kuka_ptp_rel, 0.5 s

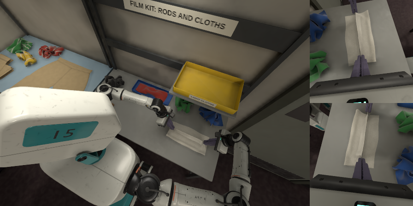R joints 96 79 -109 81 117 -77 -94, 420 -458 46, 0 39 -92, 100 -1 0, 2. L joints 83 -6 -95 73 -89 57 -13, 423 -219 46, -1 -46 -89, -100 2 0, 2. Torso joints 326. Base. Camera 77 -259 973, 44 22 -87, 43 -90 -1

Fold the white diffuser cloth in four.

R: PTP_REL {A1 -3.53, A2 -2.71, A3 -0.22, A4 -5.38, A5 4.17, A6 1.45, A7 -4.88}
R: GRIP(0.0)
L: PTP_REL {A1 -2.23, A2 -0.30, A3 -0.29, A4 -2.87, A5 -0.23, A6 -1.44, A7 -2.77}
L: GRIP(0.0)
